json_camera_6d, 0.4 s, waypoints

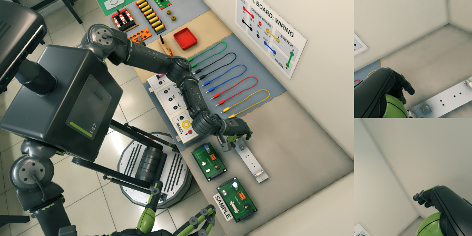R 11 158 454, 52 -61 59, 84 28 -46, 96, tips 15 -12 123, 21 106 124, 4 106 125, -13 107 122, -28 104 102. L 244 90 890, 31 58 75, -87 49 -2, 29, tips 15 -16 124, 15 -78 125, 6 -44 75, -10 -40 67, -22 -39 60. Camera 1749, -20 -41 -89
{"right": {"position": [0.011, 0.158, 0.454], "rotation": [-0.117, -0.744, -0.658, 0.843, 0.276, -0.461], "gripper": 0.096, "thumb": [0.015, -0.012, 0.123], "index": [0.021, 0.106, 0.124], "middle": [0.004, 0.106, 0.125], "ring": [-0.013, 0.107, 0.122], "little": [-0.028, 0.104, 0.102]}, "left": {"position": [0.244, 0.090, 0.890], "rotation": [0.381, 0.648, -0.659, -0.872, 0.488, -0.024], "gripper": 0.029, "thumb": [0.015, -0.016, 0.124], "index": [0.015, -0.078, 0.125], "middle": [0.006, -0.044, 0.075], "ring": [-0.010, -0.040, 0.067], "little": [-0.022, -0.039, 0.060]}}

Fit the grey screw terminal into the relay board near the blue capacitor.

{"right": {"position": [0.011, 0.158, 0.454], "rotation": [-0.118, -0.744, -0.658, 0.843, 0.275, -0.462], "gripper": 0.096, "thumb": [0.015, -0.012, 0.123], "index": [0.021, 0.106, 0.124], "middle": [0.004, 0.106, 0.125], "ring": [-0.013, 0.107, 0.122], "little": [-0.028, 0.104, 0.102]}, "left": {"position": [0.249, 0.100, 0.903], "rotation": [0.381, 0.647, -0.660, -0.871, 0.490, -0.022], "gripper": 0.023, "thumb": [0.015, -0.021, 0.124], "index": [0.015, -0.073, 0.125], "middle": [0.006, -0.043, 0.074], "ring": [-0.010, -0.040, 0.067], "little": [-0.021, -0.039, 0.060]}}
